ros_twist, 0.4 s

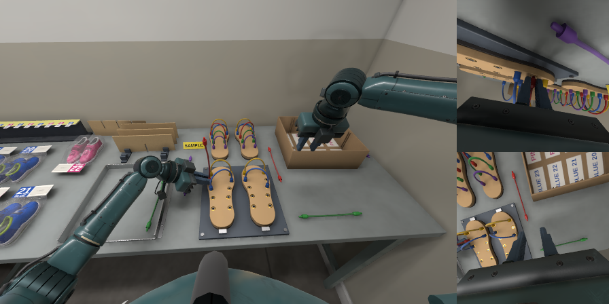R 508 -269 202, 28 -1 -96, -8 -100 -1, 30. L 527 42 51, 26 -74 -62, 95 32 1, 11. Base. Camera 112 -6 540, 75 -5 -66, -7 -100 0

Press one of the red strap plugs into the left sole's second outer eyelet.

right_twist: {linear: {x: 0.000, y: 0.000, z: 0.000}, angular: {x: 0.00, y: 0.00, z: 0.00}}
right_gripper: {position: 0.030}
left_twist: {linear: {x: 0.002, y: 0.000, z: 0.016}, angular: {x: 0.02, y: 0.00, z: 0.00}}
left_gripper: {position: 0.026}
cmd_vel: {linear: {x: 0.000, y: 0.000}, angular: {z: 0.000}}
